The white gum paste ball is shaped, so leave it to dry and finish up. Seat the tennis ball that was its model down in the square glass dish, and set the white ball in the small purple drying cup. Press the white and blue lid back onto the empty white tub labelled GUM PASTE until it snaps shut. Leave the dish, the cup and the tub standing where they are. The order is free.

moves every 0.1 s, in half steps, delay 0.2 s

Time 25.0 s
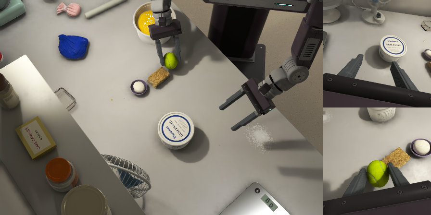C565 R511849465518574435404499473054e477739504 L557828397430564468458500591071e615729450

R395486457490526501500
R389496454491530502500
R388496455494532502500
R389496456494530502500
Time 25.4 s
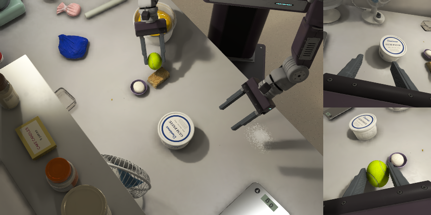C565 R492844457508567426401499488053e478735505 L557828397431564468458500591071e615729450

R388496458494530502500
R389496456491532502500
R389496456493532504500
R389496459494530502500
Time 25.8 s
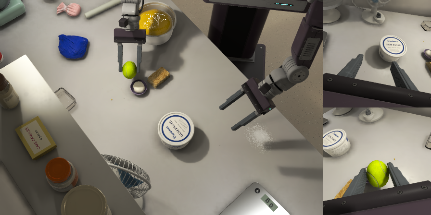C565 R471844449494564424400499507053e479736503 L557828397431564468458500591071e615729450

R389496459494530502500
R390496461494532502500
R396496461494530502500
R414496469494524502500
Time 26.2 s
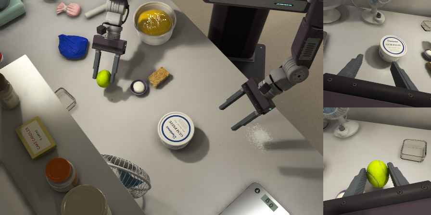C565 R448843440478561424404499527053e479740499 L557828397431564468458500591071e615729450

R438496478497518503500
R467496489499512501500
hold
hold
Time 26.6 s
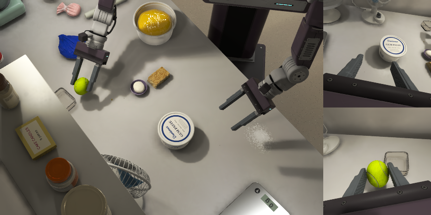C565 R430843433465558426409500543053e479746495 L557828397431564468458500591071e615729450

hold
hold
R474502491500502503500
R445504480
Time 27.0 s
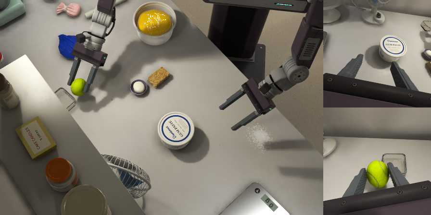C565 R428843433463558427411500545053e479746494 L557828397431564468458500591071e615729450

R425506473499504501500
R421510474
R442526482
R469538492
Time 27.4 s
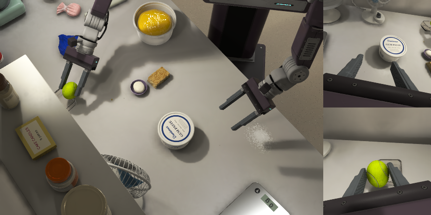C565 R419844429462557427411499546053e478753494 L557828397431564468458500591071e615729450

R492538499
R499528501500502500524
R501514501
hold
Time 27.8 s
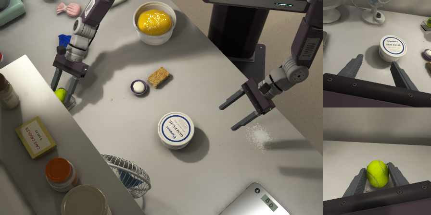C565 R411852426462557428411500546053e478768494 L557828397431564468458500591071e615729450

hold
hold
hold
hold
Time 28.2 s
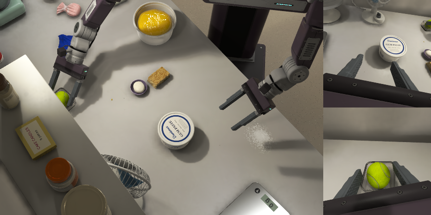C565 R410854426461557428412500547077e478769494 L557828397431564468458500591071e615729450

hold
hold
hold
R503496503
hold
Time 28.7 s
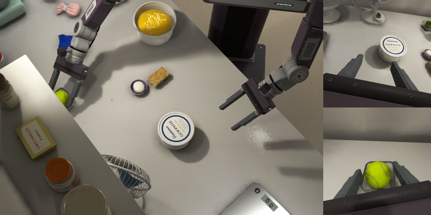C565 R410854426461557428412500547077e478769494 L557828397431564468458500591071e615729450

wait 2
R504472504
R508446509
R516426524
R525422540501500499500
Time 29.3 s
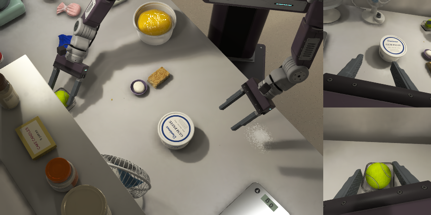C565 R411849427461557428412500547077e477763494 L557828397431564468458500591071e615729450

R533430559506500498500
R541444571507500496500
R544454576509498495500
R541458573506498495500
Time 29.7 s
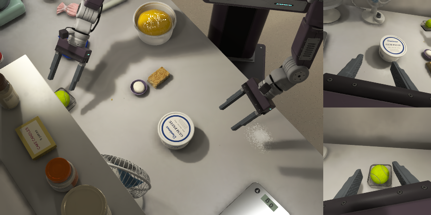C565 R416835438461560430412499548077e478742499 L557828397430564468458500591071e615729450

R535468560506498495500
R527476543
R516488524
hold
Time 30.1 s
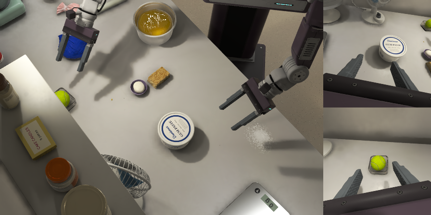C565 R423829449463563432412499547077e480732505 L557828397430564468458500591071e615729450

R504498502
hold
hold
hold
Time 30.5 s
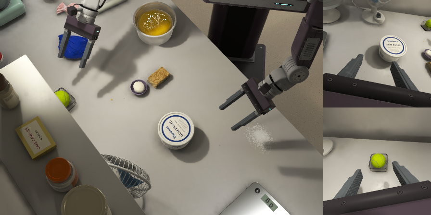C565 R424828451464564432412500547077e480730506 L557828397431564468458500591071e615729450

hold
hold
R501498501
hold
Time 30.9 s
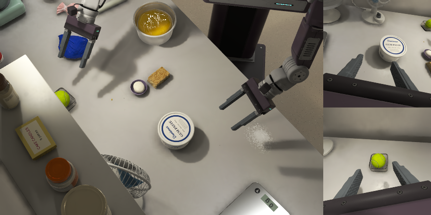C565 R424828451464564432412500547077e480729506 L557828397431564468458500591071e615729450

hold
hold
hold
hold
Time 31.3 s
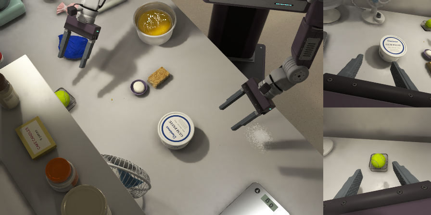C565 R424828451464564432412500547077e480730506 L557828397431564468458500591071e615729450

done
